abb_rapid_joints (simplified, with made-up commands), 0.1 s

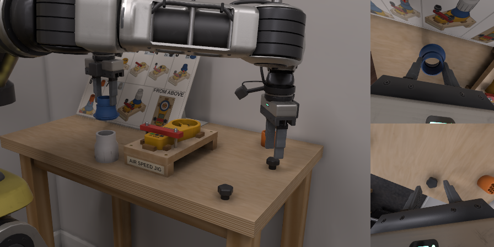R joints 84 62 -98 81 -91 76 -109, 478 -398 51, 0 0 -100, 77 63 0, 55. L joints 89 33 -97 98 -92 83 -114, 447 115 100, 0 0 -100, 0 -100 0, 49. Torso joints 415. Base. Camera -337 -677 369, 80 52 -30, 55 -84 1
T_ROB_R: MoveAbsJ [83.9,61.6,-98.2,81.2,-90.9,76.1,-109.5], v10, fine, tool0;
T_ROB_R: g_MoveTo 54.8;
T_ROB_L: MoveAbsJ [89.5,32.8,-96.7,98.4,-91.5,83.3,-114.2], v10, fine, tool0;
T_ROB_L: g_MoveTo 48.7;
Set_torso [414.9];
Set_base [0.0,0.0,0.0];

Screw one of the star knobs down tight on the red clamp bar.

T_ROB_R: MoveAbsJ [82.2,60.9,-98.5,80.1,-91.3,74.1,-109.7], v80, fine, tool0;
T_ROB_L: g_MoveTo 38.8;
